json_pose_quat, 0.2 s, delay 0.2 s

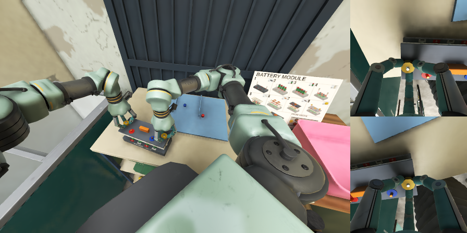R 364 -196 932, 0 0 -100, -99 16 0, 23, tips 0 -20 146, 16 10 145, -16 11 146. L 547 -84 931, -1 1 -100, -45 -89 0, 22, tips 0 18 145, 18 -10 145, -17 -8 145. Base. Head -37 47. Camera 90 -51 1394, 54 -41 -73, -60 -80 0
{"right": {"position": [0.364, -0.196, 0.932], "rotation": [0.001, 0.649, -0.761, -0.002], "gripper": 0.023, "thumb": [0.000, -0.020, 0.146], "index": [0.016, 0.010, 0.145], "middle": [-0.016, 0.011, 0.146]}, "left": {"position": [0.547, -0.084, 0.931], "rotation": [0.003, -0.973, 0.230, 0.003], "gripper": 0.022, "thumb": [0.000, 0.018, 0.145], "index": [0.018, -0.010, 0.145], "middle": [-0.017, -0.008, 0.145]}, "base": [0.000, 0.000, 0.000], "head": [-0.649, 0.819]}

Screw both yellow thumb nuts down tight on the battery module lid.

{"right": {"position": [0.365, -0.195, 0.932], "rotation": [0.000, 0.540, -0.842, 0.001], "gripper": 0.008, "thumb": [0.000, -0.002, 0.137], "index": [-0.005, -0.002, 0.133], "middle": [0.005, -0.009, 0.131]}, "left": {"position": [0.548, -0.085, 0.933], "rotation": [0.002, -0.972, 0.236, 0.003], "gripper": 0.008, "thumb": [-0.001, -0.002, 0.134], "index": [-0.008, 0.011, 0.125], "middle": [0.016, 0.000, 0.124]}, "head": [-0.647, 0.818]}
